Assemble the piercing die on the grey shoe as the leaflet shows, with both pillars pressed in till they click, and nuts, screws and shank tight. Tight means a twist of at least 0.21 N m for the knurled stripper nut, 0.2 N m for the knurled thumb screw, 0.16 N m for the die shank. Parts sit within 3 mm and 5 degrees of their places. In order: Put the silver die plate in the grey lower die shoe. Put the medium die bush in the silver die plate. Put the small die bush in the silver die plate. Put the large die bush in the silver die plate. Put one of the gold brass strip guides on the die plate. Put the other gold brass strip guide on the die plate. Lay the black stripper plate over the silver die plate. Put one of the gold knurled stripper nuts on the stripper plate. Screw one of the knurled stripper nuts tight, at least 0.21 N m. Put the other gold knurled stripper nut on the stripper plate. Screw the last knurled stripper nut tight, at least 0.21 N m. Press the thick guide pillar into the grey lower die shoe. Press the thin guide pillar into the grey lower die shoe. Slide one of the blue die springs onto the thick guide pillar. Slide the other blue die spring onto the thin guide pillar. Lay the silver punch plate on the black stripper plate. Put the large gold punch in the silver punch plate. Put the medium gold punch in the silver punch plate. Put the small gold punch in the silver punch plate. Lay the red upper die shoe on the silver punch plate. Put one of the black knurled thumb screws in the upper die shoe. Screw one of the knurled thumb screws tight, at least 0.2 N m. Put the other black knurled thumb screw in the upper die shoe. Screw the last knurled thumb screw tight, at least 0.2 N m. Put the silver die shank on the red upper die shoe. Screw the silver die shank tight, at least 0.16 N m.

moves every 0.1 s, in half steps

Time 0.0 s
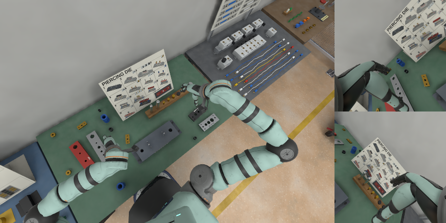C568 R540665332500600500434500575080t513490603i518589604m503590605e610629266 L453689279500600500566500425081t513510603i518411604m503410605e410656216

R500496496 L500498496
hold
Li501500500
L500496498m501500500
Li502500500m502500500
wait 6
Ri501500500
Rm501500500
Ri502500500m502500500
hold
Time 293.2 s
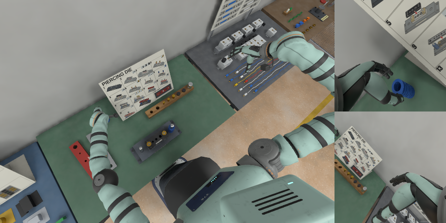C568 R591635360500600500440500580080t513490603i520589604m505590605e658598290 L422728329500600500559500420051t513492604i520429605m506429605e455663241

L500530496t500491500i500504500m500503500
L500526496500500502500t500499500i500501500m500501500
L502518498t500495500i500503500m500504500
Lt500502500i500501500m500501500
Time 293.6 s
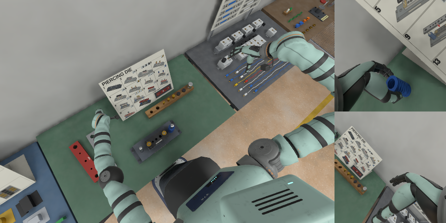C568 R591635360500600500440500580080t513490603i520589604m505590605e658598290 L422734329499600500559501419043t513487604i520432605m506432605e459666244

L500498496500500500500t500502500
hold
Lt500496500i500505500m500505500
hold
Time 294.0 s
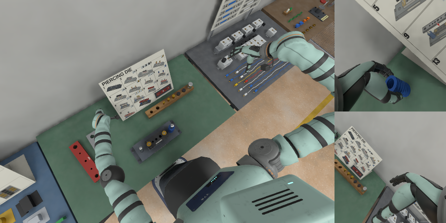C568 R591635360500600500440500580080t513490603i520589604m505590605e658598290 L422734329499600500559500419042t513488604i520434605m506433605e460666244

Li500505500
Lt500496500i500505500m500505500
Lt500501500i500505500m500505500
Li500502500m499500500
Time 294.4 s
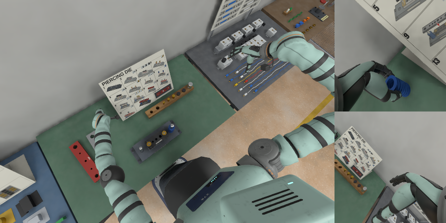C568 R591635360500600500440500580080t513490603i520589604m505590605e658598290 L422734329499600500559500419034t513485605i520439605m506438605e460666244

Lt500495499m500501499
Lt501487498i499502499m500503499
Lt501486498i499504499m500505499
Lt501488498
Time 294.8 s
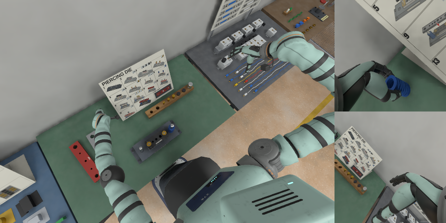C568 R591635360500600500440500580080t513490603i520589604m505590605e658598290 L422734329499600500559500419032t513483604i520439605m505438605e460666244

Li499506499m500507498
hold
hold
L500482496
L500464496
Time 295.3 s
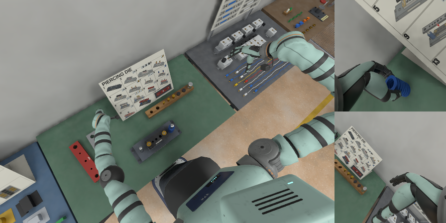C568 R591635360500600500440500580080t513490603i520589604m505590605e658598290 L422733329499600500559500419032t513483604i520440605m506439605e459666243

L500440498500504500500
L500418502500508500500t500487498i500506499e466460488
L504402506500516500500t500486497i500507499m499507498e468450490
L512394508500524498500
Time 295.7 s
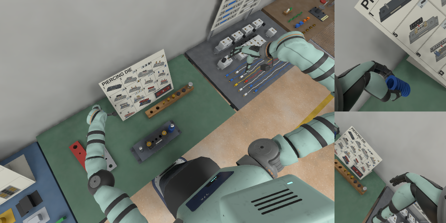C568 R591635360500600500440500580080t513490603i520589604m505590605e658598290 L422717330499600500554501416031t513483605i520440605m505439605e451658239

L522402500500530498500
L532414490500536500500t501487497
L542428476500538500500
L550440464500538498500
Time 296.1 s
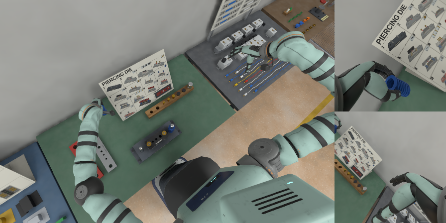C568 R591635360500600500440500580080t513490603i520589604m505590605e658598290 L429699329498600500531501405031t512483604i521440605m505439605e444651233

L560452453500540498500
L569462441498540498500
L575470433498538498500
L577476427498536496500
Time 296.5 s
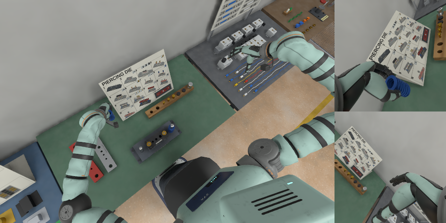C568 R591635360500600500440500580080t513490603i520589604m505590605e658598290 L443691317498600501503501400031t512483604i521440605m504439605e437648220

L577484423498532496500e477486442
L577490423498530498500e480486446
L577496421498528498500e486498452
L577500421498526498500e488502452
